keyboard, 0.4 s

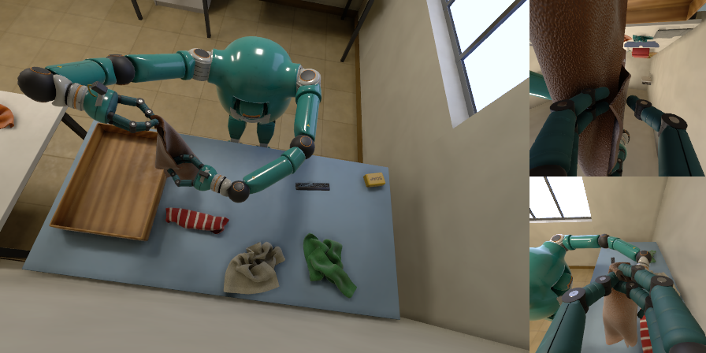R -245 570 382, 91 41 -5, -5 -1 -100, 0, tips 0 -6 145, 12 9 147, -12 0 143. L -225 771 338, -92 8 38, -38 0 -92, 24, tips 0 21 146, 12 -20 147, -12 -20 147. Base. Camera 1117, 9 92 38, 99 -10 0

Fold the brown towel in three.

-
